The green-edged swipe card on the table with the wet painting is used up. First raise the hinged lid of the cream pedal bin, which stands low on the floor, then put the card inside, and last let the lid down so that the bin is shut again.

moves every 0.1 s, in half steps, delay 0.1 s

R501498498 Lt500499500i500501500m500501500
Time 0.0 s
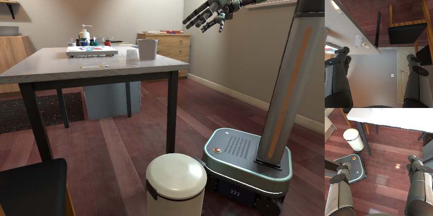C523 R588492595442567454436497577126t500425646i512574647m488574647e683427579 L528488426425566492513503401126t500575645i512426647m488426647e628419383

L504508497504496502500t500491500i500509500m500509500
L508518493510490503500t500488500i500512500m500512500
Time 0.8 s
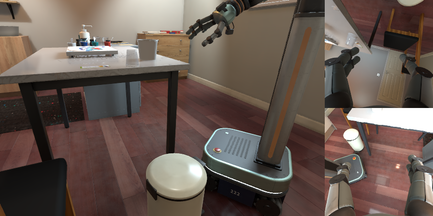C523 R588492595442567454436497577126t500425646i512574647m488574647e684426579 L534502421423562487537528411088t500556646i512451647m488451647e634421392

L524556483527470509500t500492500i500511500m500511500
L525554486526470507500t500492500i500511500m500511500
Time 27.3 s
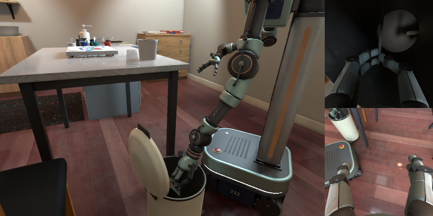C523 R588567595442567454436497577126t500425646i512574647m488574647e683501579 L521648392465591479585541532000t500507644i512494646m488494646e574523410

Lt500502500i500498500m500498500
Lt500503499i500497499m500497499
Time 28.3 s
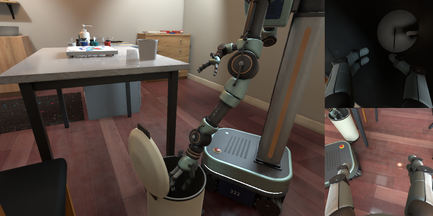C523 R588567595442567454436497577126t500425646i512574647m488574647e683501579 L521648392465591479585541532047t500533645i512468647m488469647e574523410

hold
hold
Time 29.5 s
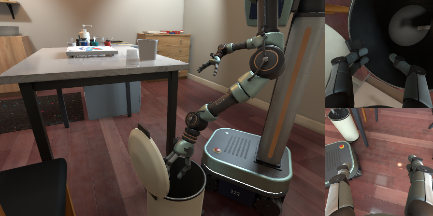C523 R588567595442567454436497577126t500425646i512574647m488574647e683501579 L513623389462586465582549530048t500533645i512468647m488468646e589515391

L477396493490496502500
L476396494490494502500
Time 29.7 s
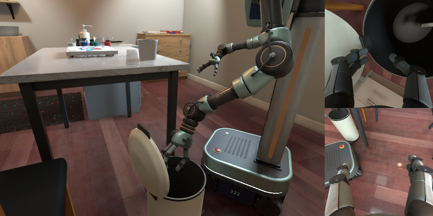C523 R588567595442567454436497577126t500425646i512574647m488574647e683501579 L511613389462584462581550530048t500533645i512468647m488468646e589512385

L476398494491494500500
L476398494489494499500
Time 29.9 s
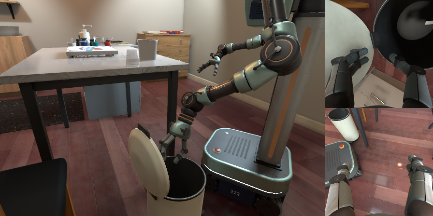C523 R588567595442567454436497577126t500425646i512574647m488574647e683501579 L509602388463583458580551530048t500533645i512468647m488468646e587507380

L475396492490494497500
L475396492490494497500
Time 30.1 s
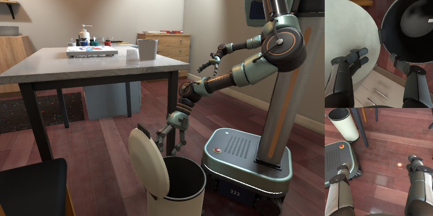C523 R588567595442567454436497577126t500425646i512574647m488574647e683501579 L506592387464581454580552530048t500533645i512468647m488468646e583503375

L471398492490496497500
L469404491490494497500
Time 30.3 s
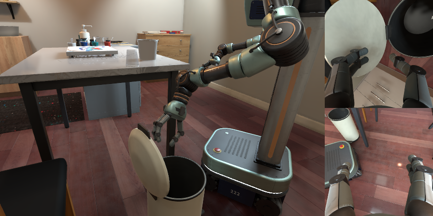C523 R588567595442567454436497577126t500425646i512574647m488574647e683501579 L504581386466580451580552530048t500533645i512468647m488468646e577496369

L463408488489494499500
L464420486489494499500
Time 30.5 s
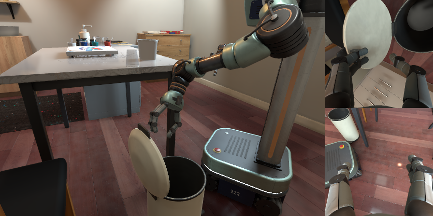C523 R588567595442567454436497577126t500425646i512574647m488574647e683501579 L500571385468579448580552529048t500533645i512468647m488468646e570489366

L469440486492496498500
L475456487495496497500
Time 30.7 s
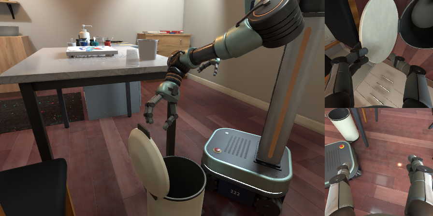C523 R588567595442567454436497577126t500425646i512574647m488574647e683501579 L497563384469577444580553529048t500533645i512468647m488468646e563483364

L488478492
L496490495
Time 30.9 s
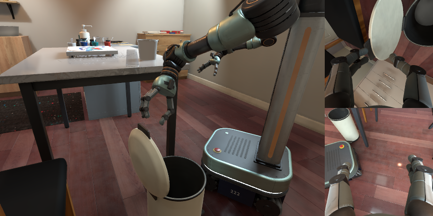C523 R588567595442567454436497577126t500425646i512574647m488574647e683501579 L494560383470577443580553529048t500533645i512468647m488468646e560481363

hold
hold
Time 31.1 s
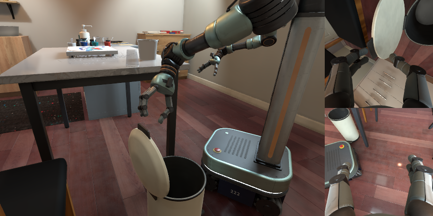C523 R588567595442567454436497577126t500425646i512574647m488574647e683501579 L494559382470577443580552529048t500533645i512468647m488468646e560480363

L489500490
L474502480
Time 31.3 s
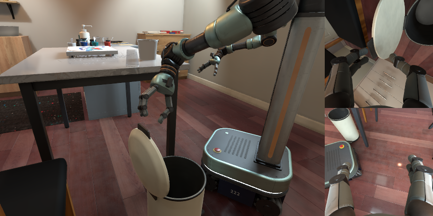C523 R588567595442567454436497577126t500425646i512574647m488574647e683501579 L493559382470577443580553529048t500533645i512468647m488468646e560480363

L461508471
L458518467
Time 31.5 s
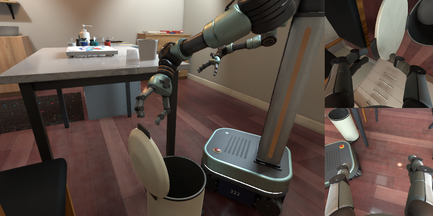C523 R588567595442567454436497577126t500425646i512574647m488574647e683501579 L489560379471577443580553529048t500533645i512468647m488468646e559480364

L472532472
L492540480
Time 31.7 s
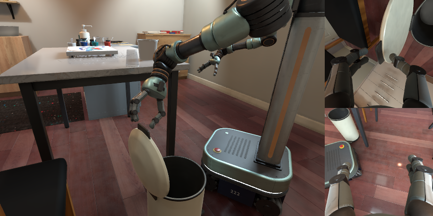C523 R588567595442567454436497577126t500425646i512574647m488574647e683501579 L486563376471577443580552529048t500533645i512468647m488468646e560484366

L507544490499500502500
L517538497500500504500
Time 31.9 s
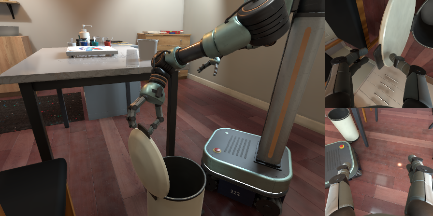C523 R588567595442567454436497577126t500425646i512574647m488574647e683501579 L486568375471577443580552529048t500533645i512468647m488468646e563489368

L532522512501498507500
L548504525503496511500
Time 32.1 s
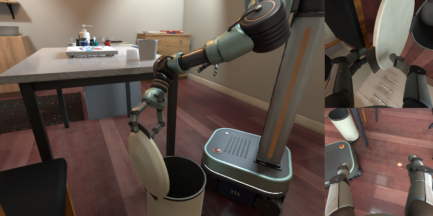C523 R588567595442567454436497577126t500425646i512574647m488574647e683501579 L489571376469576443579554530048t500533645i512468647m488468646e566492368

L560494536506496514500
L569496540507496517500
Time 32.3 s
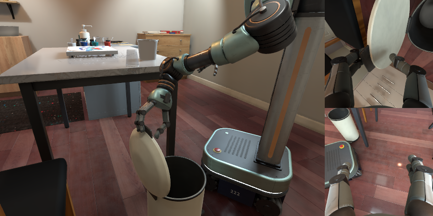C523 R588567595442567454436497577126t500425646i512574647m488574647e683501579 L495571379466576444575557532048t500533645i512468647m488468646e569491367

L579504547509498518500
L583512549508500520500
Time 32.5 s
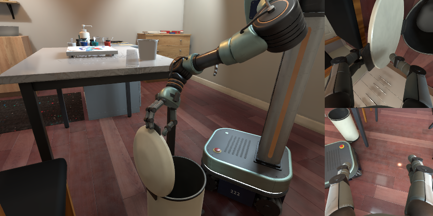C523 R588567595442567454436497577126t500425646i512574647m488574647e683501579 L502571384462575446571561534048t500533645i512468647m488468646e575491366

L584518550510502521500
L583524549511504519500
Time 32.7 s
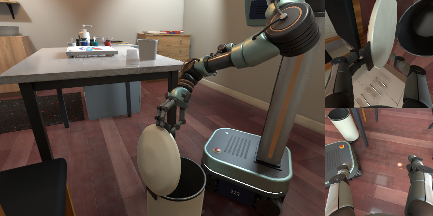C523 R588567595442567454436497577126t500425646i512574647m488574647e683501579 L511573389456574448567565536048t500533645i512468647m488468646e586495368

L582536551509506518500
L578546549507508517500
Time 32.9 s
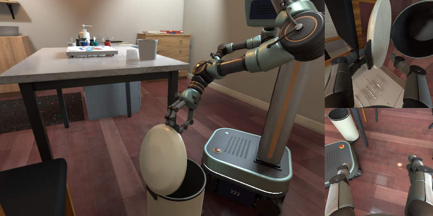C523 R588567595442567454436497577126t500425646i512574647m488574647e683501579 L519576395451572452563568537048t500533645i512467647m488468646e600500373

L570556543507510517500
L563566539508512515500
